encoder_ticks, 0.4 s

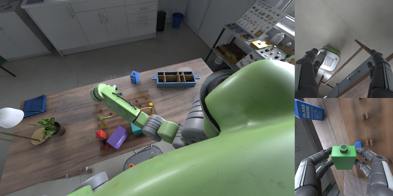R joints -30 -2 41 69 121 108 19, 569 -37 97, 46 -21 -86, -76 41 -51, 52, tips 19 -33 146, 18 34 146, -18 34 146, -18 -34 146. L joints 93 -21 78 52 126 140 -120, 63 598 124, 0 0 -100, 89 45 0, 126, tips 18 74 147, 18 -74 147, -18 -74 147, -18 74 147. Torso joints 802. Base. Head -30 60. Camera 89 -31 772, 43 -25 -87, -50 -87 0
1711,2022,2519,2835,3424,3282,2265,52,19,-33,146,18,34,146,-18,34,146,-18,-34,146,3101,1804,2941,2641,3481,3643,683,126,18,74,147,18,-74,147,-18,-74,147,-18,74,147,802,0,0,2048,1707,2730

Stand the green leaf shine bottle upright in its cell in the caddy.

1687,2046,2524,2774,3340,3271,2132,37,19,-20,144,18,15,142,-18,13,142,-18,-14,142,3101,1804,2941,2641,3481,3644,683,126,18,74,147,18,-74,147,-18,-74,147,-18,74,147,802,0,0,2048,1707,2730
